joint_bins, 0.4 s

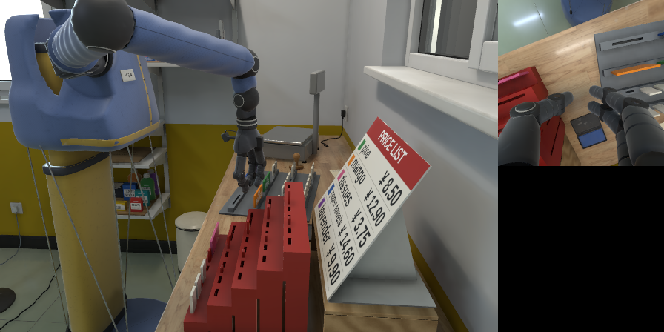R joints 105 50 -113 120 -72 3 83, 656 -257 152, 1 7 -100, 25 97 7, 26, tips 0 -25 176, 15 24 178, -15 23 178. Torso joints 836. Base. Camera 950 -1421 586, -23 92 -30, 97 24 -1

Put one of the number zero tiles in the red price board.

128 111 127 122 132 132 82 44 128 128 128 128 128 128 128 128 128 128 128 128 128
